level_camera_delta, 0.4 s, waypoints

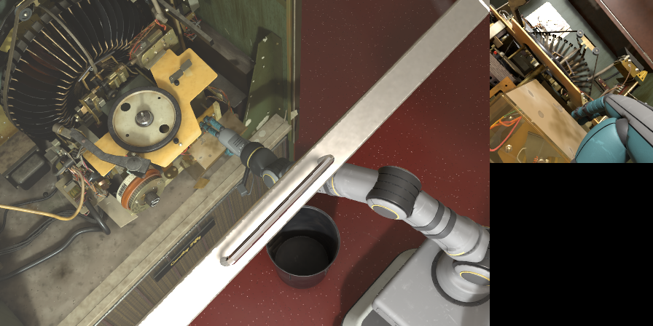R -168 1457 714, -48 74 46, -54 -67 52, 81, tips 13 -10 103, 18 89 104, 3 90 105. Camera 2310, -6 91 40, 100 7 0

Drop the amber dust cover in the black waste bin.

R498505502493500493500t500503501i500500500m500500500
